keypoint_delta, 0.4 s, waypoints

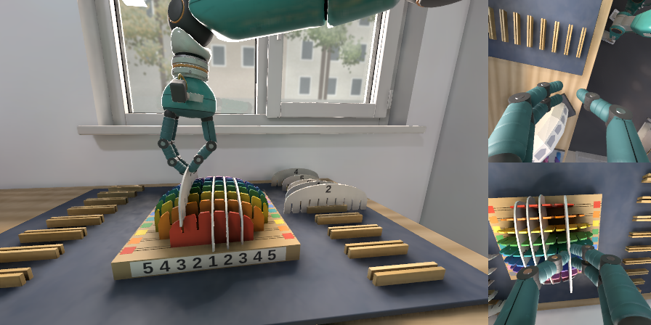R -104 70 315, -8 100 -2, -99 -8 -14, 0, tips 0 -8 145, 12 8 146, -12 7 147. L -437 -40 147, -1 100 6, 25 6 -97, 20, tips 0 19 145, 12 -18 147, -12 -18 147. Base. Head 12 12. Camera 219, 0 21 98, 100 0 0

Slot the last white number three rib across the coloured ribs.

R500503500500499500500499500t500507497i500494498m500493497 L500500500501500496499500504t500500500i500500500m500500500 B500500500
